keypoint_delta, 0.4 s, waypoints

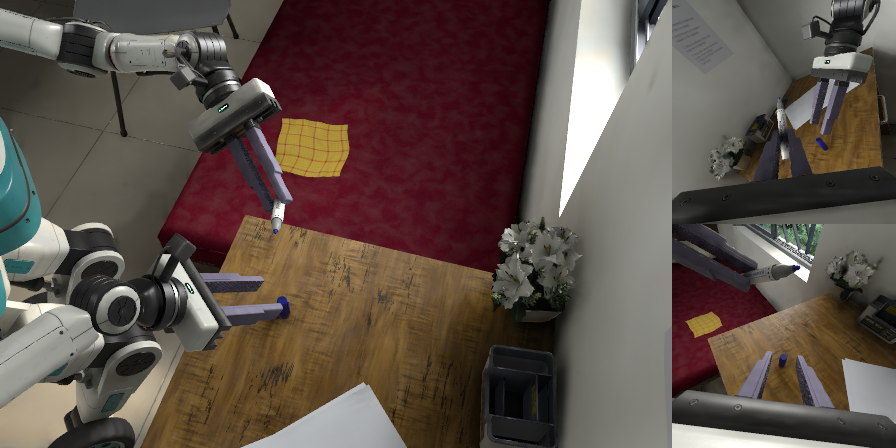R -113 819 432, 60 70 40, 56 0 -83, 44. L -90 720 537, 46 34 -82, -84 48 -27, 15. Camera 908, -1 82 57, 100 1 0

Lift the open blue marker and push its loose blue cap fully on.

R523554515 L500500500512492505488506497
